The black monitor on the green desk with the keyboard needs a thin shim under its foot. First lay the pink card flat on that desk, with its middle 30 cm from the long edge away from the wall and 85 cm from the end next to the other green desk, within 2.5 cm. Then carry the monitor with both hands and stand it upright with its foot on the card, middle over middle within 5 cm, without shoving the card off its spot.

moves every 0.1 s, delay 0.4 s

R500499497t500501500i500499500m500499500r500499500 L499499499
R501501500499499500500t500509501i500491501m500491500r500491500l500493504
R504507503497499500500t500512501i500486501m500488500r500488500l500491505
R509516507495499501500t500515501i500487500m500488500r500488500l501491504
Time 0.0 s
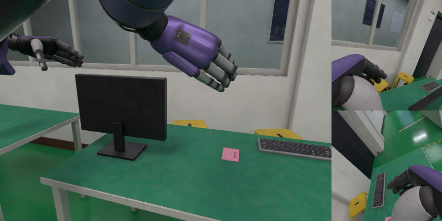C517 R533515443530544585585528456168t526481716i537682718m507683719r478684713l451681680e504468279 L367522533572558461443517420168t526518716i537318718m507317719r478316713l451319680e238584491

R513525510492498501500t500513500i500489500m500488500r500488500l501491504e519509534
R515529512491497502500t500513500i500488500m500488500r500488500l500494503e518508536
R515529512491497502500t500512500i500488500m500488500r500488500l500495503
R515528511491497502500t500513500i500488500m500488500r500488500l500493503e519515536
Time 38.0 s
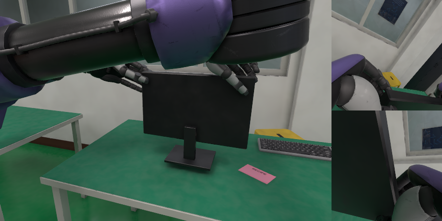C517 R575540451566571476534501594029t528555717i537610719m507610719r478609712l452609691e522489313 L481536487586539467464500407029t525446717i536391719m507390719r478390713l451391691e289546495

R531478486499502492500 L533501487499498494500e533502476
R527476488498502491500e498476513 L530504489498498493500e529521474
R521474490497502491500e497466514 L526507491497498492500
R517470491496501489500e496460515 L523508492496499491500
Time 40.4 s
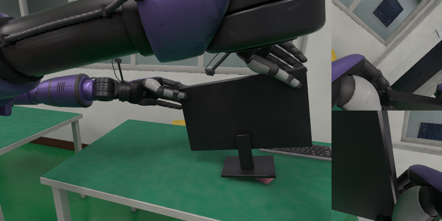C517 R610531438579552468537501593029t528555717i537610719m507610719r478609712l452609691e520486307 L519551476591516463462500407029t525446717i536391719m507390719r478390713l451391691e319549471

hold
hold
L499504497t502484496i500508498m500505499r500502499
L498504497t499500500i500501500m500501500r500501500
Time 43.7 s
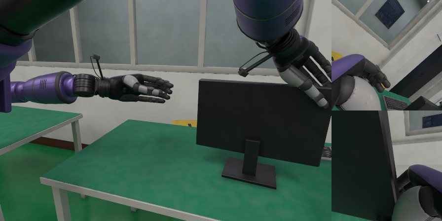C517 R630546429566571474537500593030t528554717i537611719m507610720r478610713l452609691e511458313 L496548485591516463462500407090t526476717i537360719m507359719r478359713l452356692e297552487

R496487499t499478500i500522500m500519499r500521500l501521500
R493480500t499480500i500519500m500519499r500518500l500521500
R491474501i500510500r500512500
R489465502
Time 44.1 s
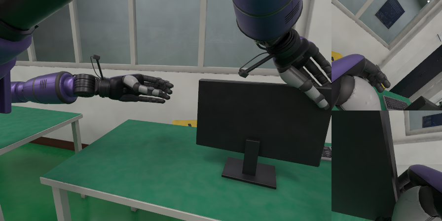C517 R630546429565571473538500593041t528549717i537616719m507616720r478616713l452617691e510456314 L496548485591516463462500407090t526476717i537360719m507359719r478359713l452356692e297552487

R487459503
R486456504499503500500r500501500
R487457504499505500500
R488460506500506501500
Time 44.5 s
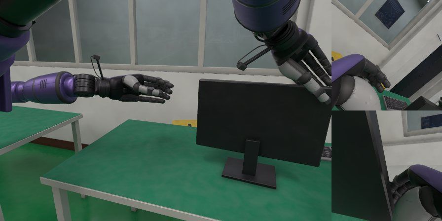C517 R629541430566571474537499593085t526527717i537639719m507638719r478637713l452641692e508452313 L496548485591516463462500407090t526476717i537360719m507359719r478359713l452356692e297552487

R489466504500506501500
R493475502500505500500
R495484500500503499500
R498492499500502499500
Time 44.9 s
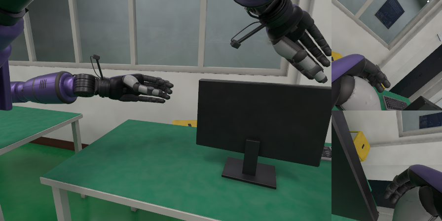C517 R623522432565570472540499592090t526524717i537640719m507640719r478641713l452644691e502443315 L496548485591516463462500407090t526476717i537360719m507359719r478359713l452356692e297552487

R499497498
hold
hold
hold
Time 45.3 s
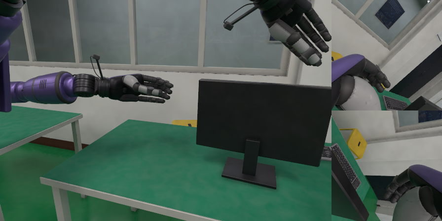C517 R620511433562571467547500588090t526524717i537640719m507641719r478641713l452644691e498437320 L496548485591516463462500407090t526476717i537360719m507359719r478359713l452356692e297552487

hold
hold
R500498497
hold
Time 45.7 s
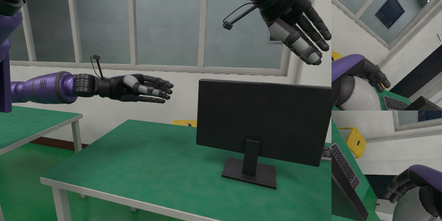C517 R620511433562571467547500588090t526524717i537640719m507640719r478641713l452644691e498437320 L496548485591516463462500407090t526476717i537360719m507359719r478359713l452356692e297552487

hold
hold
hold
hold
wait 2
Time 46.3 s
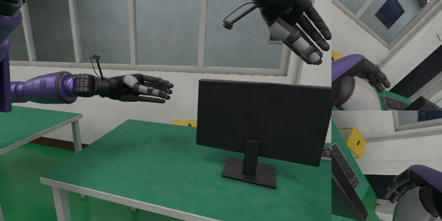C517 R620511433562571467547500588090t526524717i537640719m507640719r478641713l452644691e498437320 L496548485591516463462500407090t526476717i537360719m507359719r478359713l452356692e297552487

hold
hold
hold
hold
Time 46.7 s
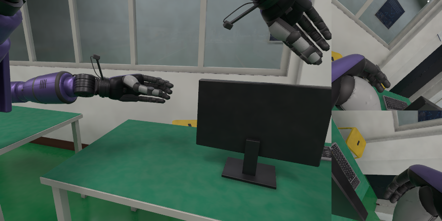C517 R620511433562571467547500588090t526524717i537640719m507640719r478641713l452644691e498437320 L496548485591516463462500407090t526476717i537360719m507359719r478359713l452356692e297552487

hold
hold
hold
hold
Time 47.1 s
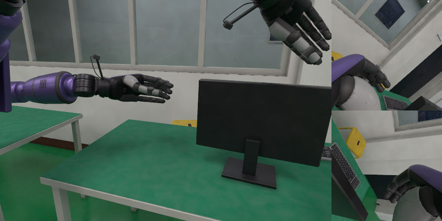C517 R620511433562571467547500588090t526524717i537640719m507640719r478641713l452644691e498437320 L496548485591516463462500407090t526476717i537360719m507359719r478359713l452356692e297552487

done
